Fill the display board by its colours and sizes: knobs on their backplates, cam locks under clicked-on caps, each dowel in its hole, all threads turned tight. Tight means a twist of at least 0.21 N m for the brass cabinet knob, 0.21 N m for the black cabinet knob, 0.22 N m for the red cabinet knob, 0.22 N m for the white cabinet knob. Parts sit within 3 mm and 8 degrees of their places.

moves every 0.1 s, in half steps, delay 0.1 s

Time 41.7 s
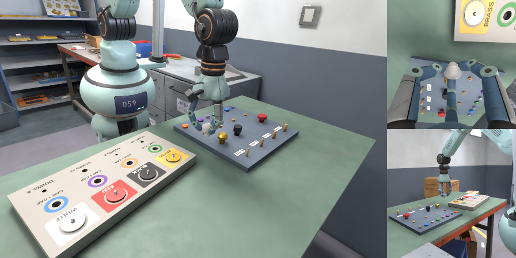C529 R511572381500600501461499592026t500482645i519512645m480511646e469453433

R427500426500518500500
R425500426500520500500
R427498426498520500500
R427500426498518502500
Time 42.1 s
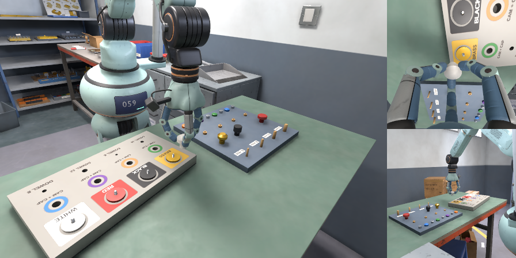C529 R495572365500600501474499597026t500482645i519512645m480511646e461456425

R427500426500518502500
R427502426500520500500
R427502424498520500500t500533478m543478462
R425504424498518500500
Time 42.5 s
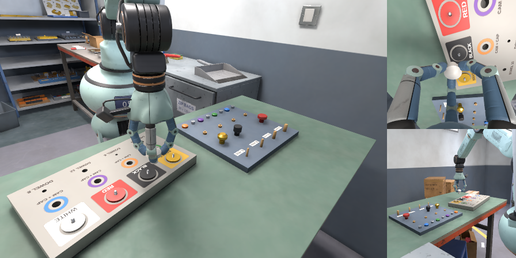C529 R479572348500600501489499599026t500482645i519512645m480511646e454461417

R427506426498518500500
R427508426498518500500
R427508426500518502500
R429512428500520502500
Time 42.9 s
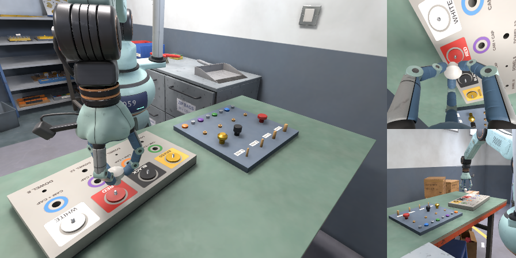C529 R463574332500600500503500600026t500482645i519512645m480512646e446470408

R434516434498520500500
R449518450498516500500
R467518467498512500500
R486512483498508500500
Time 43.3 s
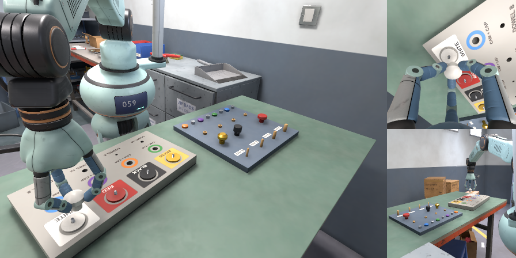C529 R451577320500600501515499599026t500482645i519512645m480512646e439483400

hold
R500498500
hold
R500500500
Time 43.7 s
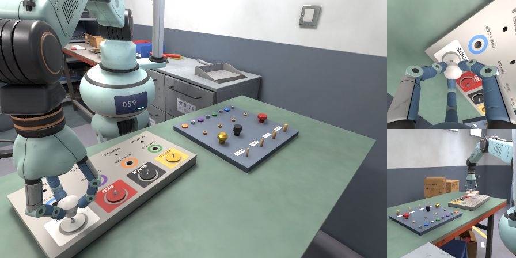C529 R449578317500600500518500598026t500482645i519512645m480512646e438486399

R502504496
R501508494
R502510496
R500508500
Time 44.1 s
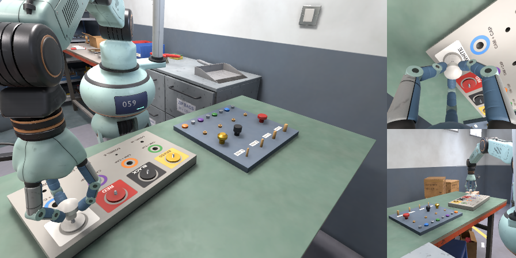C529 R449580317500600500518500598026t500482645i519512645m480512646e438488398

R500506500
R500506500
R500508500t500532479m543478461
R500508500500506500500
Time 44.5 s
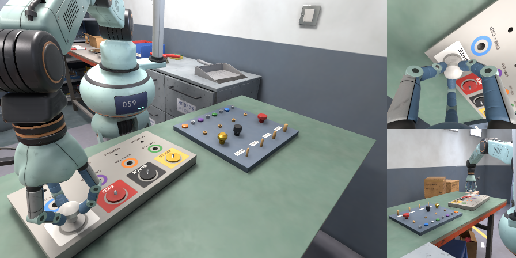C529 R449581317500600500518500598026t500482645i519512645m480512646e438489398

R500504500500536500500
R498502500500570500500
R496502502500592498500
R496502502500606498500i457478462
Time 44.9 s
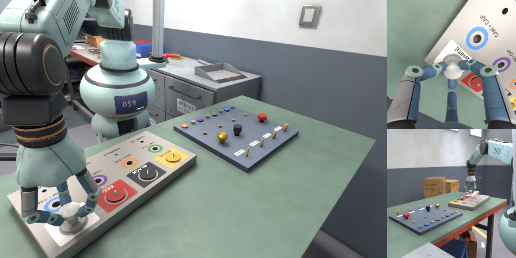C529 R449582317500600500553500585026t500482645i520511645m481512645e438490398

R498502502500612500500
R498502504500614500500
R500502504500614500500
R500502504500614500500
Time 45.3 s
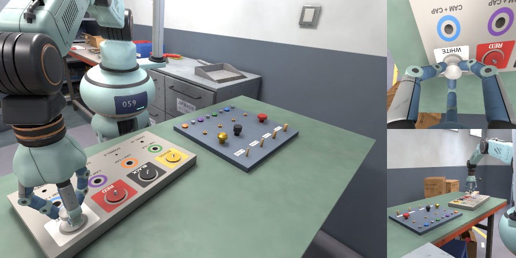C529 R448582317500600500599500517026t500482645i520511645m481512645e438489398

R500502504500614500500
R502502504498614498500
R502502502498614498500
R502502502500614500500
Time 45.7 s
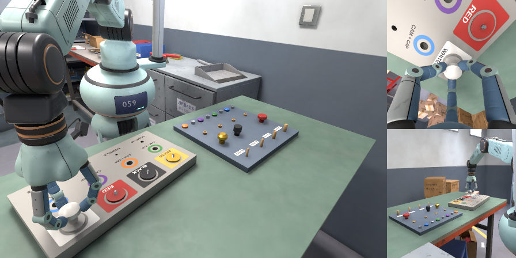C529 R449582318500600499577499436026t500482645i520511645m481512645e438487398

R504502502500612500500
R504502500500612500500
R504502500500614498500
R504502500500614498500
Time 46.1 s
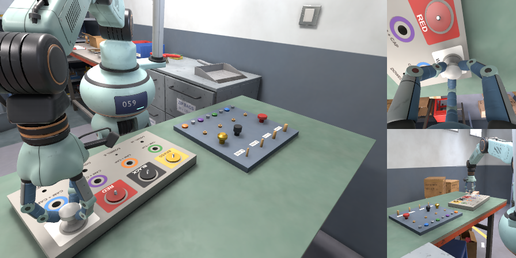C529 R449582318500600500503500400026t500482645i520511645m481512645e438487398

R504502498500614500500
R504502498500612500500
R502502498498612500500
R502502496498612500500
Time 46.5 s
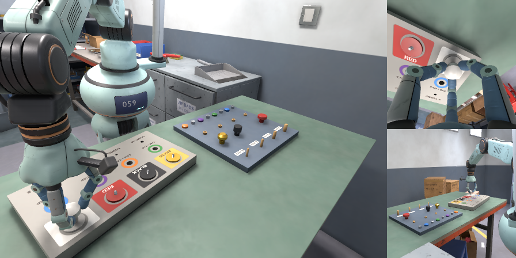C529 R450582318500600500426500433026t500482645i520511645m481512645e439488398

R502502496500614498500i457479462m542476462
R500502496500614498500
R500502496500614500500
R500502496500616500500
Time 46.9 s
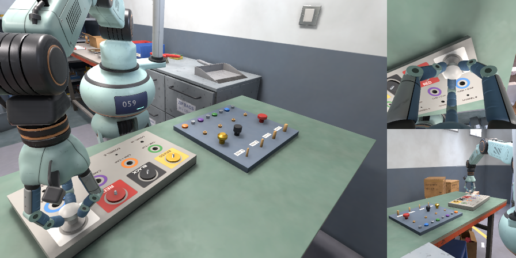C529 R450582317500600500401500512026t500482645i519511645m481512645e439489398

R498502496498614500500
R498502498498612500500
R498502498500602498500
R498502498500584498500
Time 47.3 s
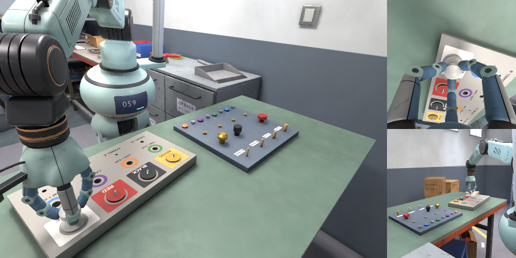C529 R450582317500600500443500582026t500482645i519512645m481512645e439490398

R498502500500550500500
hold
hold
R500502500500500500500
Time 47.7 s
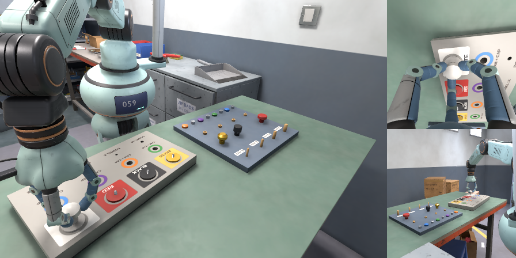C529 R449582317500600500471500596026t500482645i519512645m481512645e438490398

hold
Rt500525486i464482474m535481474
R500500500t500509496i486493494m514493494
Rt500499500i501500500m499500500
R500500500t500497500i502501500m498501500
R500500500500494500500t500496500i503502500m497502500
R498498502500464500500
R498498504500428500500
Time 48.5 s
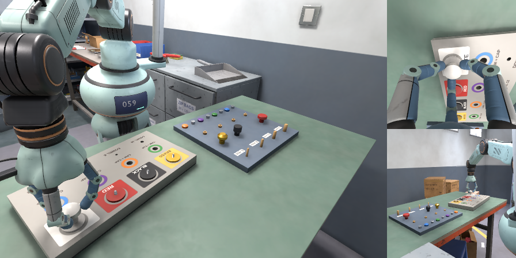C529 R449582317500600500466500594034t500478646i523513646m477513646e438490398

R500498504500404500500t500496500
R500498502500392500500
R500498500500386502500t500497500
R500500500500384502500t500498501i501500501m499500501
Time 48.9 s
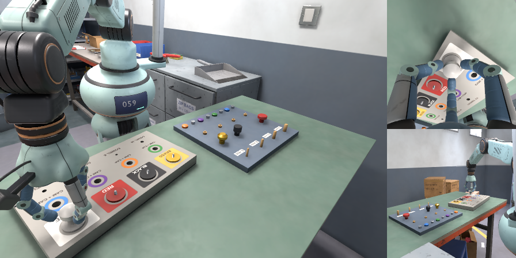C529 R449582317500600500417500556038t500474646i523514646m477514646e438489398

R500500500500384500500t500498501
R500500500500384500500
R500500500500384500500i501500500m499500500
R500500500500386500500
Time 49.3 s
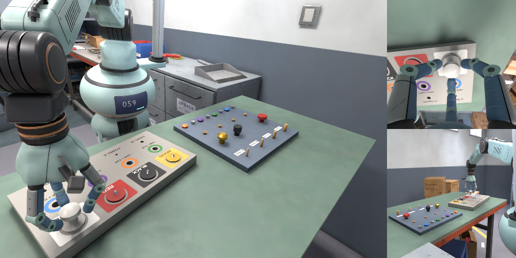C529 R449581317500600500408500461041t500472647i524514647m476514647e438488398

R500500500500384500500
R500500500500384502500
R500500500500384502500
R500500500502384502500
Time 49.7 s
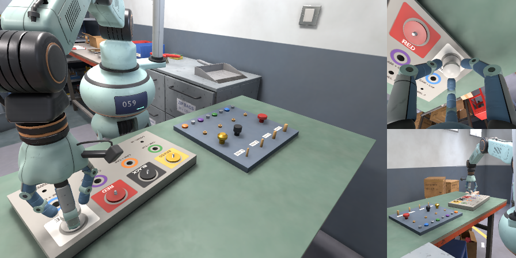C529 R449581317500600499460499408041t500472647i525514647m475514646e438488398

R498500500502384502500
R500502500500386500500
R500500500500382500500
R500500500500384502500
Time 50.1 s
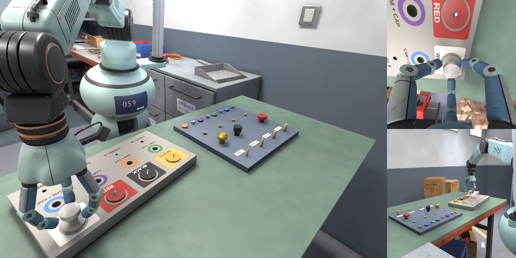C529 R449582317500600500555500417041t500472647i525514647m475514646e438488398

R500500500500386502500
R500500500502384502500
R500500500502384500500
R500500500500386500500
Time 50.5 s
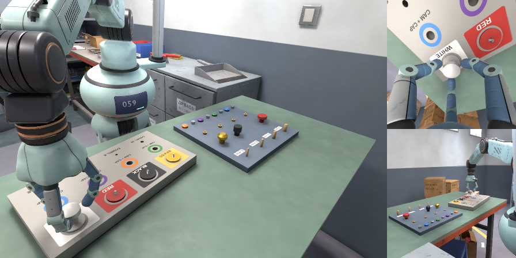C529 R449581317500600500599500489041t500472647i525514647m475514646e438488398

R500500500500382500500
R500500500500384502500
R500502500500386502500
R500500500500386500500
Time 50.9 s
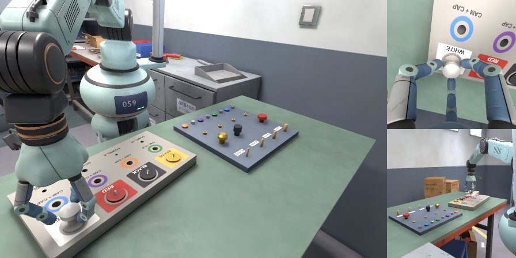C529 R449581317500600500572500569041t500472647i525514647m475514646e438488398

R500500500500396500500
R500500500500412500500
R500500500500448500500
R500500500500484500500
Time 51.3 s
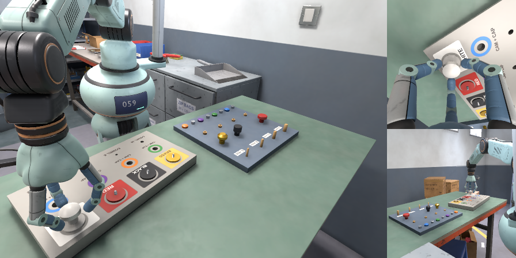C529 R449582317500600500509500600041t500472647i525514647m475514646e438488398

hold
hold
Rt500505500i495498500m504498500
hold
Rt500505500i495498500m504498500
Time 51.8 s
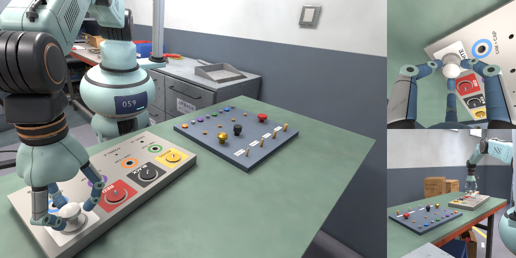C529 R449582317500600500506500600037t500474647i523513647m476513647e438488398

Rt500505500i495497500m504498500
Rt500501500i495497500m504498500
Rt500499500i500500499m504498500
R500500500t500515493i482489490m517490491
Rt500530483i466480474m533481476
Rt500532481i463478471m535480472
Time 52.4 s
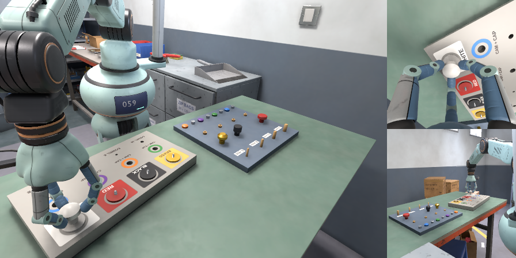C529 R449581317500600500506500600029t500477647i520511647m481511647e438488398

Rt500528485i467480476m531482477
R500498500500518500500t500527485
R500498500500552500500
R500498500500582500500
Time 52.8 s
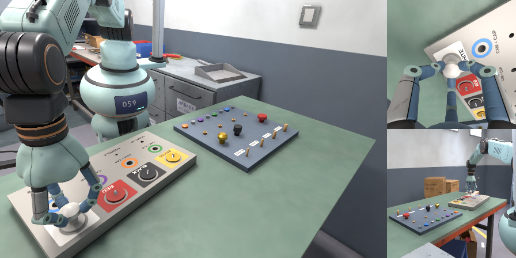C529 R449582317500600500512500599027t500479646i519511646m482511646e438489398

R500498500500600500500
R500498500498608500500t500530482i464478471m535480472
R500498500498612500500t500533479i461476466m538478467
R500498500500610498500t500536476i458474461m540476462
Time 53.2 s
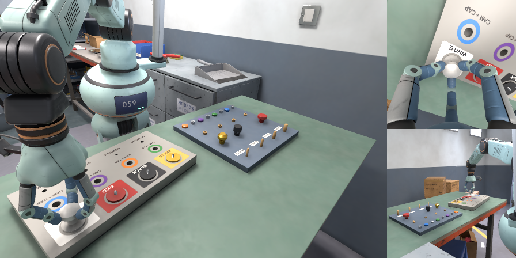C529 R449582317500600500574500567027t500479646i519511646m482511646e438488398

R500498500500612498500
R500498500500612500500
R500498500500610500500
R500498500498610498500
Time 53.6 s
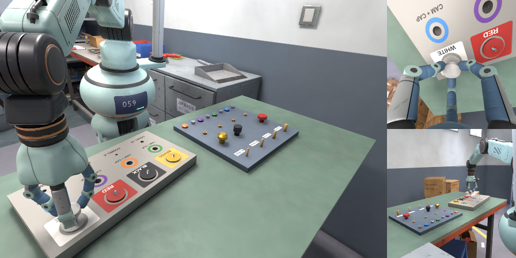C529 R449582317500600500600500490026t500479646i519511646m482511646e438489398

R500498500498610498500
R500498500500612498500
R500498500500612500500
R500498500500610500500
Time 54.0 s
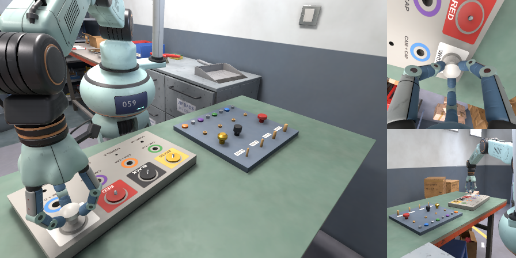C529 R449582317500600500559500419026t500479646i519511646m482511646e438489398

R502500500498610500500
R502500500498610500500
R500500500498610498500
R500500500500612498500
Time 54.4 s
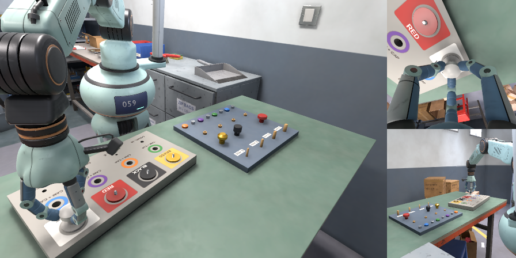C529 R449582317500600500479500402026t500479646i518511646m482511646e438489398

R500500500500612500500
R500500500500610500500
R500500500498608500500
R500500498498610500500
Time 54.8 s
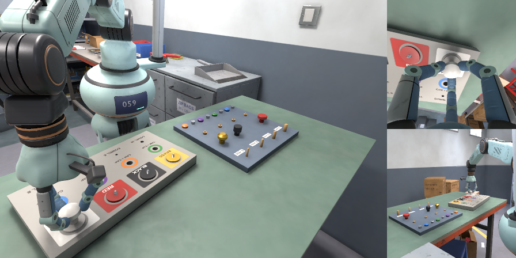C529 R449582317500600500413500451026t500479646i518511646m482511646e438489398

R500500498500610500500
R500500500500606500500
R500500500500594500500
R500500500500566500500
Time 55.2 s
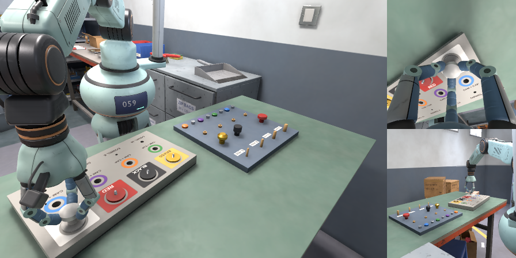C529 R449582317500600500405500530026t500479646i518511646m482511645e438489398

R500500500500530500500
Rt500532481i463476469m536478470
Rt500526485i468479476m530481477
hold
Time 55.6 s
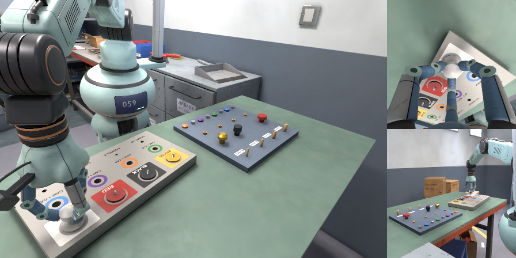C529 R449582317500600500418500557026t500479646i519511646m482511646e438489398

Rt500514494i482488491m517489491
R500498498t500501500i499500500m501500500
Rt500498500i501501500m499501500
Rt500496500i503502500m497502500
R500500500500482500500t500495499i505502499m496502499
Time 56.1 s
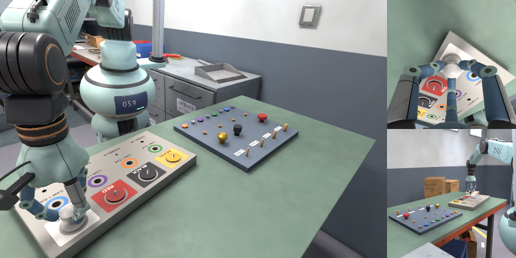C529 R449582317500600500418500557032t500476646i520513647m480512647e438489398

R500500500500448500500t500495500m495502500
R500500500500418500500i503501500
R500500500500400500500m498501501
R500500500500392500500
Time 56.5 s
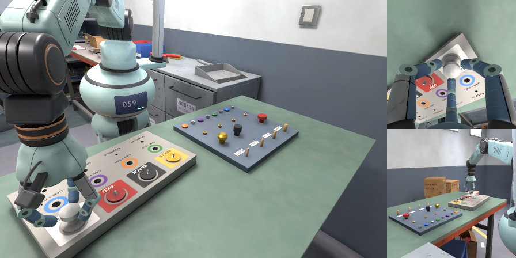C529 R449582317500600500401500515041t500471646i525514646m475514646e438489398

R500500500500390502500
R500500500500388502500
R500500500500390500500
R500500500502390500500
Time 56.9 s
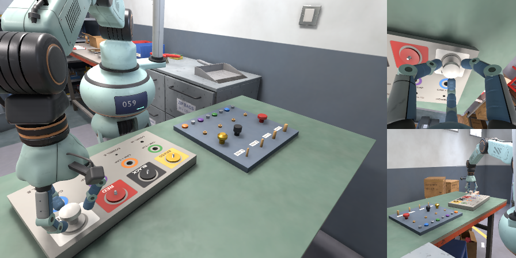C529 R449582317500600500416500445042t500471646i525515646m475515647e439488398

R500500500502390502500
R500500500500388500500
R500500500500390500500
R500500500500390500500
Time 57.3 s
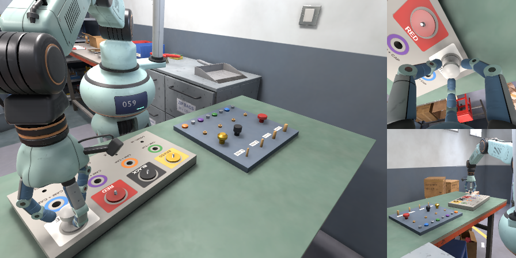C529 R449582317500600500496500400042t500471646i525515646m475515647e438488398

R500500500500390502500
R500500500500388502500
R500500502500390500500
R500500500500390500500
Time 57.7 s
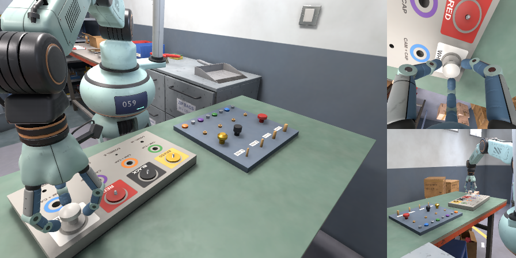C529 R449582317500600500572500430042t500471646i525515646m475515647e438488398

R500500500500390502500
R500500500500388502500
R500500500502390502500
R500500500500390502500
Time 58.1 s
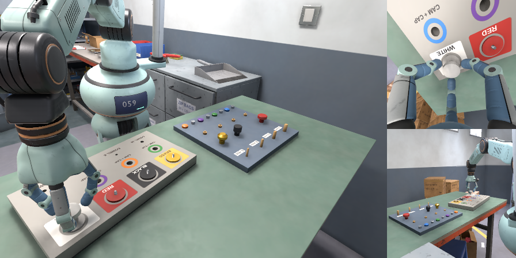C529 R449582317500600500600500506042t500471646i525515646m475515647e438488398

R500500500500388500500
R500498500500388500500
R500502500500390502500
R500500500500396502500
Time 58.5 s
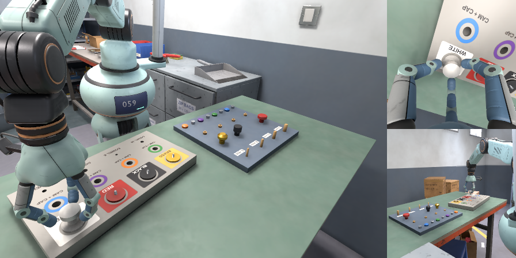C529 R449582317500600500562500579042t500471646i525515646m475515647e438488398

R500500500500406500500
R500500500500434500500
R500500500500470500500
R500500500
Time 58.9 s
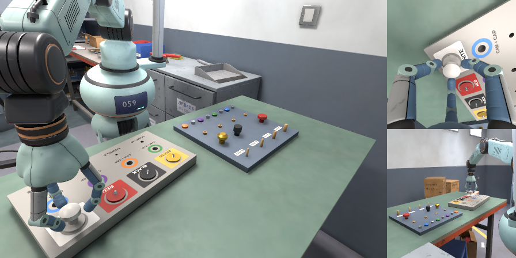C529 R449582317500600500507500600042t500471646i525515646m475515647e438488398

R500500500500500500500
hold
Rt500504500i496498500m505497499
hold
Ri496498500m505497500
Rt500504500i496498500m504498500
